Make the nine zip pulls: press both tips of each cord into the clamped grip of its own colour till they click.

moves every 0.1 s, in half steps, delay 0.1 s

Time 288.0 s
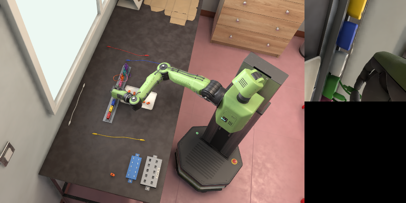C557 R472899531488531594401503487000t519537606i519556607m507545563r490543556e548870544

R500514500500496500500
R500510498500496500500
R500508496500496500500
R500508496500496500500t502510494i501491493
Rt502512493i501489492
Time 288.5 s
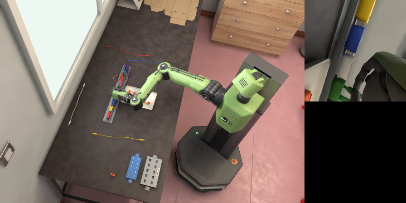C557 R472902530485531594401503483000t518538606i520556608m507545563r490543556e549871545

Rt503514492i502487491
Rt504516490i502485489
Rt504518489i502484488
Rt504520487i504482487
hold
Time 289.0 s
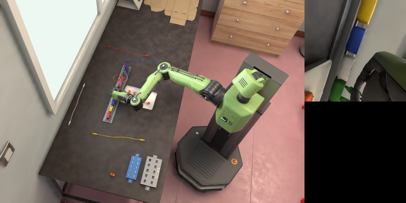C557 R472902530484531594402503483000t518538606i519556607m507545563r490543556e549870545

hold
hold
hold
hold
hold
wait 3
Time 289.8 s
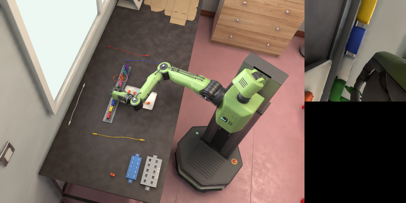C557 R472902530484531594402503483000t518538606i519556607m507545563r490543556e549870545

hold
hold
R500492502500504500500
R500484504500508500500
R500486502t503518489i504483488
Rt502514492i503487491m500501499r500501499
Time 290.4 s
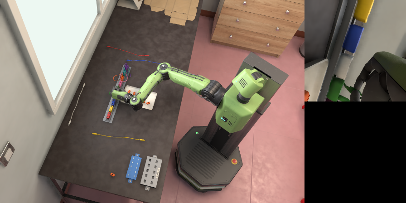C557 R472901530487532594401503485000t519538606i519556607m507545563r490543556e548871544

R502498500t501509495i502491494
Rt501508495m500500499
hold
R500504502m500499501r500500501
R500508504
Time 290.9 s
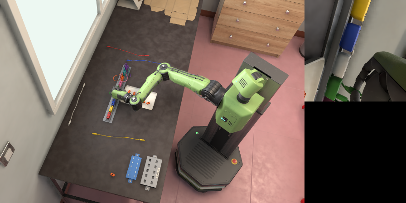C557 R472900530488531594401503486000t519538606i519556607m507545562r490544555e548871544

R500512504500498500500
R500512500500496500500
R500508498500496500500
R500506498500496500500
R502506498t502511494i502490493r500499500
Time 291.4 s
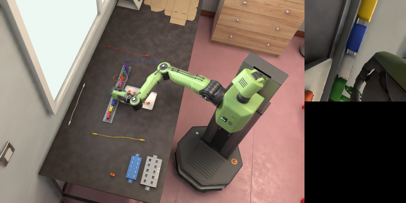C557 R472903531486531594401503484000t518538606i519556607m507545563r490544556e549871545

Rt502513493i502488492
Rt502515492i501485490
Rt503516491i499482486
Rt504514491i502484488
R500498500t504510494i502488492m500501499r500501499
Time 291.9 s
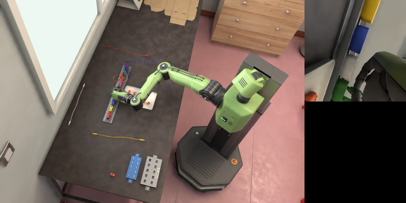C557 R472904531485531594402503483000t517539606i519556608m507545563r490543556e549870545

Rt503507496i501491494
hold
Rt503509495i502490493r500500501
R502500500t503512494i503488492m500499501
R504502500t503513493
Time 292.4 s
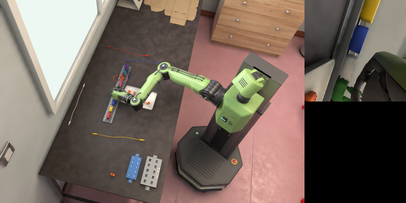C557 R472903531485531594402503483000t518538605i519556607m507546562r490544555e549870545

R504504500i503487492
R504506502t503515491i503485490
R504510502t503518489i504483487
R504512502500498500500t504520487i505480485
R504514502t504522484i505478482
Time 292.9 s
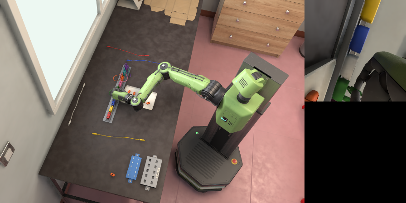C557 R473904531484531594402502483000t518539606i519556608m507545563r490544556e549870546

R506514501t505524482i506476480
R506516503t505526479i507474476
R506516503
hold
R504514502500498498500t506524480
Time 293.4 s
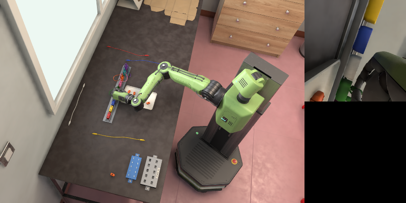C557 R473905531484531593402502482000t518541605i518558608m507545563r490544556e549870546

hold
hold
R502504502502502498500
R502498502502504498500t505519487i506477483
Rt502507496i502491495
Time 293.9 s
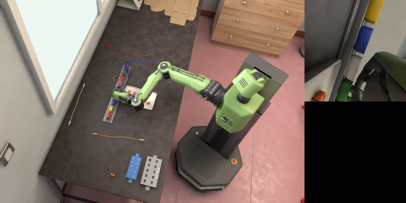C557 R473905531483532593402502482000t518541605i518558608m507545563r490544556e549870546

R504498502t499499500i500501500
Rt499498500i500502500
Rt499496500i499503500
Rt499495500i499503500
Rt500491501i499506500m500499505r500498504
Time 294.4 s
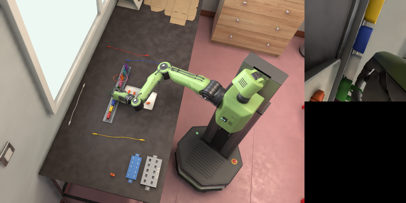C557 R473905531485531594401503483000t518539605i518561608m507545563r490544556e549870546

Rt500492501i499506500m500498507r500497506
Rm500498508r500497506
Ri500499500m500500506r500499505
Rm500501505r500499504
Ri500497500r500500503
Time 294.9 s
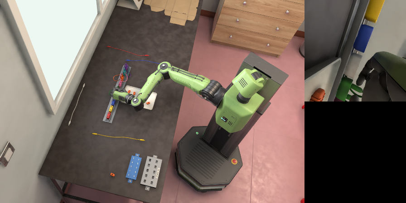C557 R474905531485531594401503483010t517530606i517568608m507543571r490540562e549870546

Rr500500502
Ri500499500
Rr500500501
R500498496
R502490482500496500500
R507480467500490500500
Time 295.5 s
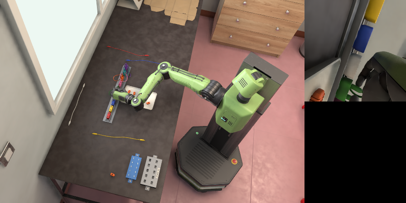C557 R474905531485531594401503483009t517530606i517565608m507544574r490540566e549870546

R506468465498494502500
R505460471492502505500
R501464474485508510500
R499472474479508514500
R500478476477508514500
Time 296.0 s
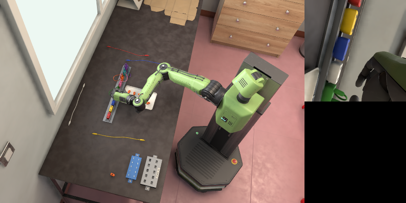C557 R474897523482536591402498482009t517530606i517565608m507544574r490540566e548871544

R502482480479508512500
R500486482483506512500
R501488486487504509500
R501492492492502505500
hold
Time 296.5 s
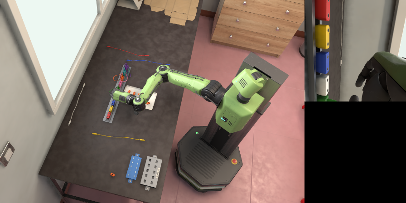C557 R474893517482550585402484489009t517530606i517565608m507544574r490540566e547873541

hold
R500500500500500500500
B500500501
B500500507
B500500519
B500500534
B500500547
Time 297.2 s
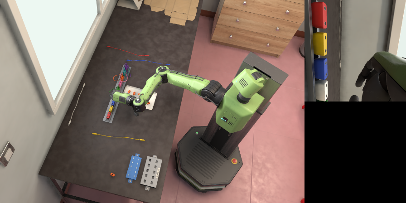C557 R474893513480551584402483487009t517530606i517565608m507544574r490540566e545873538

B500500557
R500500498 B500500564
B500500570
R502498498 B500500574
R502498498 B501500575
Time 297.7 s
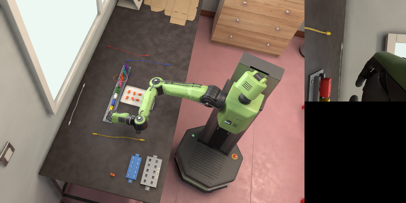C557 R471893472463551577407483466009t517530606i517565608m507544574r490540566e535873513

B501500573
B500500568
B500500560
B500500551
R500500500 B501500539
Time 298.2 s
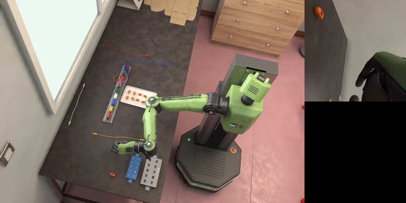C557 R479892424444551565419483443009t517530606i517565608m507544574r490540566e531873480

B500500526
B500500513
R498500502 B503500500
B510500487
B518499475
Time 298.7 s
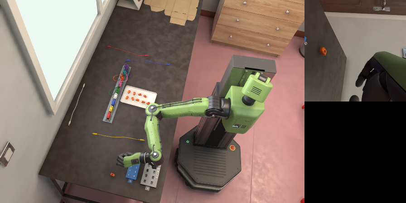C557 R485892409438551560424483437009t517530606i517565608m507544574r490540566e531873469

R500502498 B526499465
B534499458
R500500500 B541498450
B547498440
R498502502500502500500 B551497432
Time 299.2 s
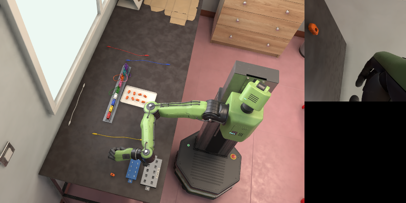C557 R473892420448551568416483448009t517530606i517565608m507544574r490540566e528873473

B555496427
B557496424
B559496424
B559496422
B557496423
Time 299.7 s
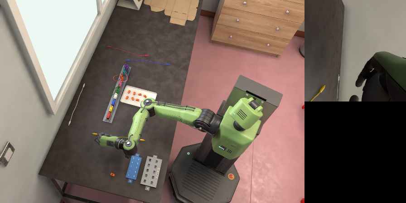C557 R456893443469551580405483474009t517530606i517565608m507544574r490540566e523873479

B555496427
B551496432
B547497438
B541497447
R502498500 B534498456
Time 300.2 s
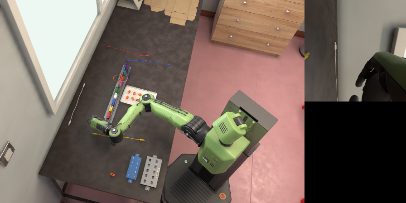C557 R446893470492551586401483501009t517530606i517565608m507544574r490540566e521873487

B527498466
B518499477
B510499487
R502498498500498500500
hold
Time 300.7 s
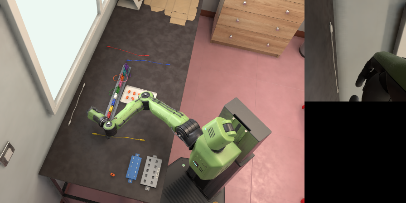C557 R444893482502551586402483512009t517530606i517565608m507544574r490540566e520873489

hold
hold
hold
hold
hold
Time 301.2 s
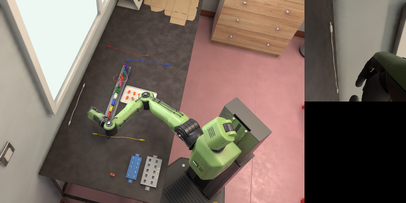C557 R444893482501551586402483511009t517530606i517565608m507544574r490540566e520873490

hold
hold
R496500500496502502500t500503500i500496500
R492502499491504507500t500504500i501495500
R486504499485508510500t500504500i501495500
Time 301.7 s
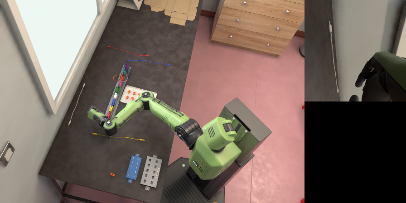C557 R444893482502553585402482513007t517531606i518563608m507544574r490540566e520873490

R482504500483510512500t500503500i501495500
R480506498479510514500i500495500
R476508498476512517500t500502500i500495500
R472508499474514519500t500502500i500495500
R472510497474514519500t500503500i501495499
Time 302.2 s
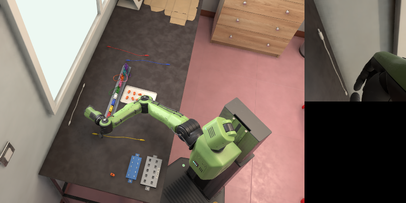C557 R438895482502568573407474527000t517535606i519555608m507544574r490540566e518877486

R472510497474514519500t500503500
R472508497474514519500t500503500
R472508497474516521500t500504500i500499500
R469510495474516521500t500504500
R469508495474516519500t500502500
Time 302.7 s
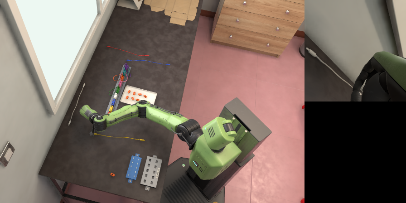C557 R430898480497584554418467547000t517539607i519552608m507544574r490540566e515881480

R469508495474516519500t501502498i501497498m499500498r500500498
R469508495476516519500m500500497r500500497
R469510493476516519500m500500497
R467510493476516519500t500502499i500497499m500500497r500500497
R467510493474516519500m500500497r500501498
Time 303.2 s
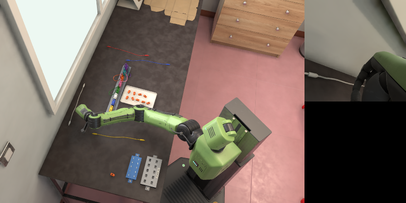C557 R421901478488594533433468567000t518540606i520551607m507544571r490540563e511883473

R469508493476516519500r500501498
R469510493476516519500
R467510493474518519500r500500499
R467508491474518519500i500498499
R469508491476516519500
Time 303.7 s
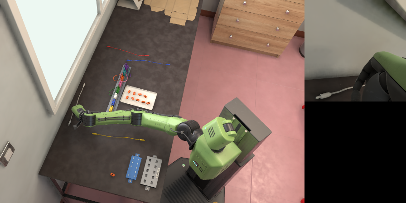C557 R412904475476596512450477583000t517539606i519551608m507544569r490541561e507884466

R469508493476516519500i500499499
R469510491474518519500
R469510491474518519500
R469508493476516517500
R473508493478516516500
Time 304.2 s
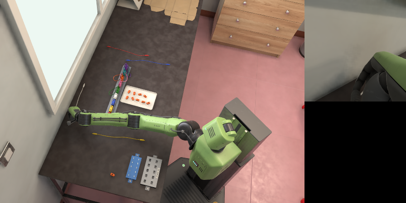C557 R402907472460592495468491594000t517540606i519551608m507544569r490541561e503882460

R479514494483512514500
R485520495487508509500t500502499
R492528497493504507500
R498530498
R502520500
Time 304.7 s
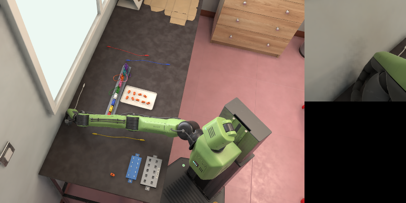C557 R398912471451586488476500597000t517540606i519551608m507544569r490541561e501881456

hold
hold
hold
hold
R500510502500500502500
R500520502498500504500
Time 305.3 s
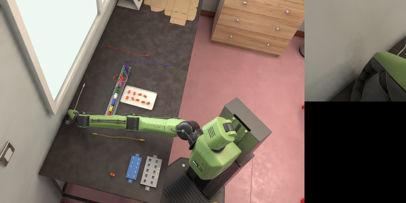C557 R398914471451586488476500597000t517540606i519551608m507544569r490541561e502883456

R500522500498500504500t501501499
R500514498
R504506498500500498500
R508502499501500494500
R510500499503500492500t501507496i502494496
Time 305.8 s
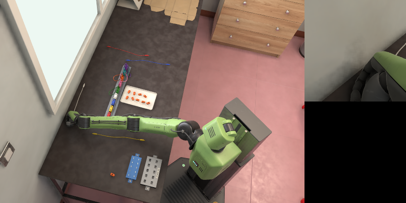C557 R398918471450586488476500597000t518539606i519551608m507544569r490541561e503884456

R512500497503500490500t502518488i504484488
R514498497503500488500t504527478i505477478m500500498r500501499
R518498496503500486500t505527477i504477478m500500497r500501497
R524498496504500483500t506527478i505476477m500500497
R530500495506500481500m500500497r500501497
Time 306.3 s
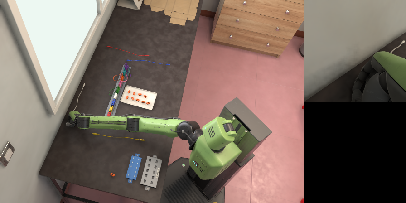C557 R402918470460591490476500597000t516542605i520550607m507544566r490542559e502884456

R532500495506500481500t505523481i505479481m500500497r500501498
R531498493504500481500t505522482m500500497r500501498
R531498493504500481500t507527476i507475475m500501497r500501498
R530496495504500483500t507527477i506475476m500501499
R516486498t505520484i504482484m500500502r500499501
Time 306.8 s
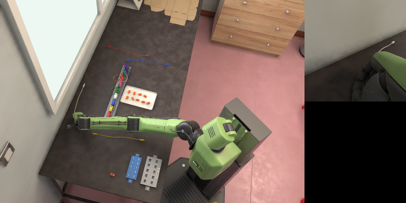C557 R411918469476597494476500597000t516542606i520550607m507544562r490543555e502884456

R502472500500500498500t502503495i500499495m500500507r500497506
R496456500498500502500t501488500i498513500m500500508r500499507
R498448500t501486501i498515501m500499509r500498508
R500464500r500499506
Rt500494501
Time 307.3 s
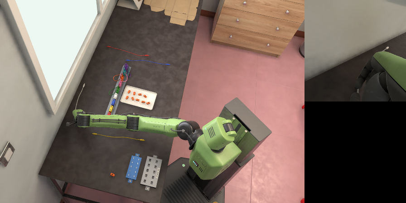C557 R412908469477597494476500597006t517532606i518562607m507544572r490541563e501882456

Rm500500502
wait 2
Ri500499500
R500500500t500505500i500495500
R500498500502496498500
R498498502502494496500i500495500
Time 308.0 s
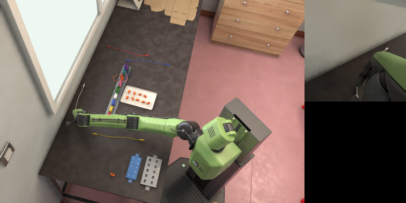C557 R412908469477597494476500597010t517529606i518564608m507543574r490540566e501881456

R498498502502492496500i501495500
R498500500501492494500t500501500i501495500
R498500500501490494500t500501500i501495500
R498498500503488494500t500503500i500495500
R500500502503488492500t500503500i500495499
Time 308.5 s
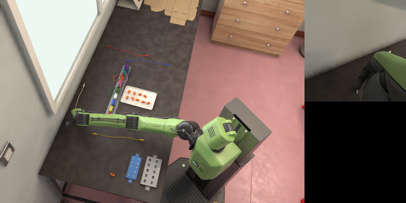C557 R412908469482598494469500595001t517534606i519556608m507543574r490540566e500880456

R500500502503488492500t500503500i500496499
R498500500503486492500t500503500
R498502500503488492500t500503500
R500508502501492494500t500504500i500499500
R500514500502496496500t500505500
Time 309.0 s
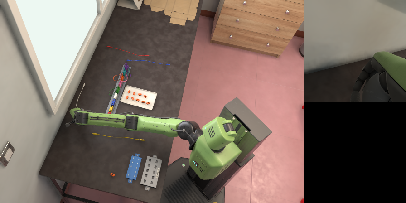C557 R412908470491599496458500591000t517538607i519552608m507543574r490540566e499878455

R500520500t500500499
R500522500t501502498i501497498m500500498r500500498
R500520500m500500497r500500497
R500512500t501508496i501492496m500500497
R500504500t500504498i500496498m500500497r500500497
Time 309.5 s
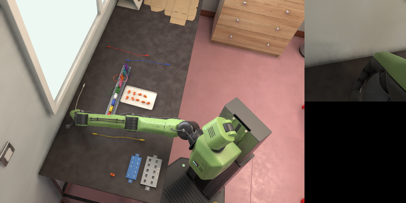C557 R412913470493600496456500590000t518540606i520551607m507543573r490540564e500880454

Rt500502499i500498499m500500497r500500497
Ri500499499m500500497
R500500500r500501498
R500506500m500501499
R500516500r500501500
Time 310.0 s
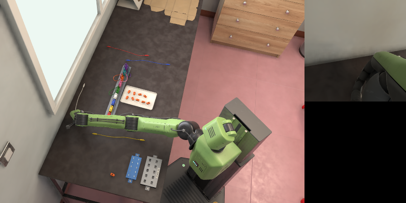C557 R412914470493600496456500590000t517540606i519551607m507543568r490540560e500880454

R500520498t500502499
R500516498
R502510500
R506504503502500498500i500499499
R508500503502500496500
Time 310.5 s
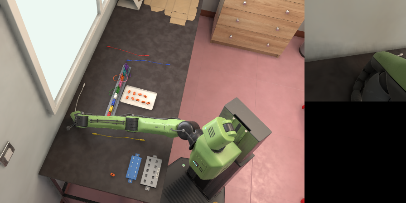C557 R412918470493600496457500590000t517540606i519551607m507544568r490541560e500881454

R511498505502500496500
R513498505503500494500
R515498507503500494500
R521498512505500489500t501506496i501494496
R532500515509500485500t503518488i504484488
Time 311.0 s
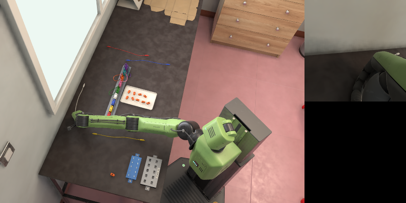C557 R415918471498600499457500590000t517540606i519552607m507544568r490541560e501882455

R538500518508500483500t505526479i506477479m500500499r500500499
R538500520508500481500t506527477i507476478m500500497r500501498
R538498518508500481500t506527477r500501497
R540498518508500481500i507475477m500500497
R530492515507500487500t505524480i506478480m500500499r500500499
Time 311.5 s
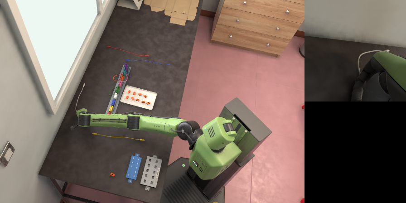C557 R425918476513599506456500590000t517542606i519551607m507544566r490542558e503883459

R511480507t503511491i503490491m499500502r500499503
R500464498500500502500t501494499i499507499m499500505r500499505
R498450498498500502500t500488502i498513501m499499509r500499505
R500454500t500488503i498513502r500499506
R502476500
